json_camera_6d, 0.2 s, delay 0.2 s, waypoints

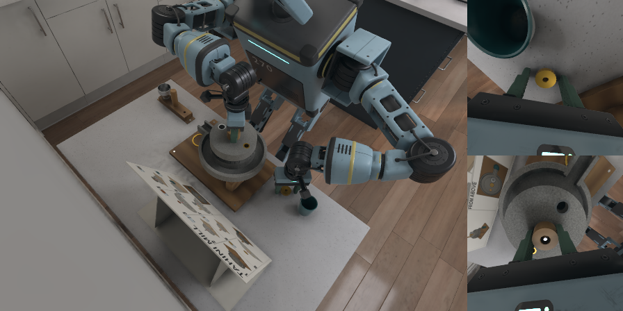R -1 -70 848, -5 57 82, -3 -82 57, 41. L 186 122 962, -4 57 82, -100 0 -5, 55. Base. Camera 864, 4 -57 -82
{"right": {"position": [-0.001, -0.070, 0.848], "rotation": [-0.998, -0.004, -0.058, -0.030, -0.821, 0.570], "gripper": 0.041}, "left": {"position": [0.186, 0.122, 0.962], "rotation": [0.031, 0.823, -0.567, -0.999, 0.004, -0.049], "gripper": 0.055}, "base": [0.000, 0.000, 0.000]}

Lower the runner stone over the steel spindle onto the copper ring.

{"right": {"position": [-0.001, -0.062, 0.860], "rotation": [-0.998, -0.004, -0.057, -0.030, -0.821, 0.569], "gripper": 0.031}, "left": {"position": [0.186, 0.122, 0.962], "rotation": [0.023, 0.822, -0.568, -0.999, -0.002, -0.044], "gripper": 0.055}, "base": [-0.001, 0.000, 0.001]}
